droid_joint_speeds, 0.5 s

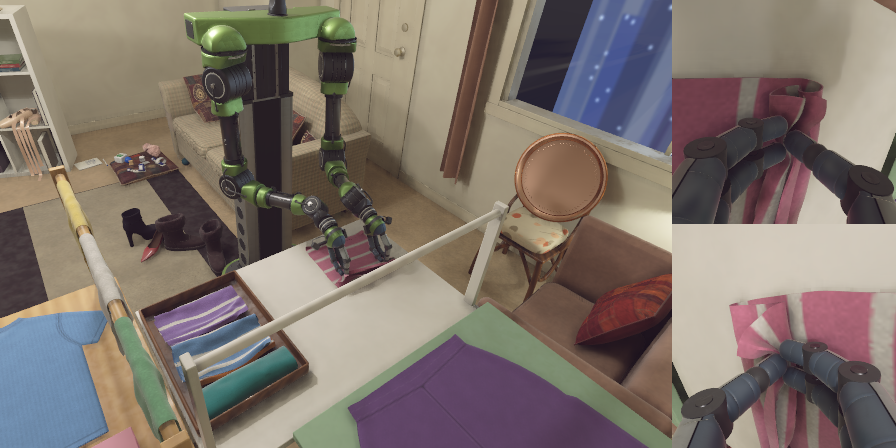R joints -24 -5 103 -48 -35 -126, 588 -62 32, 57 0 -82, -82 7 -57, 0, tips 0 -6 146, 12 5 148, -12 6 147. L joints -23 -1 100 -45 -33 -134, 613 95 32, 58 0 -82, 82 1 58, 0, tips 0 9 146, 12 -6 147, -12 -5 147. Torso joints 551. Base. Camera 1385 -756 1004, -63 51 -59, 60 80 5

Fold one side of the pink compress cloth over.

[0.03, 0.06, 0.02, 0.29, -0.15, -0.27, 0.93, 0.000, -0.036, 0.008, 0.000, 0.032, 0.006, 0.000, 0.028, 0.004, 0.03, 0.07, 0.02, 0.32, -0.18, -0.30, 0.90, 0.000, 0.033, 0.007, 0.000, -0.035, 0.004, 0.000, -0.038, 0.005, 0.000, 0.000, 0.000, 0.000]
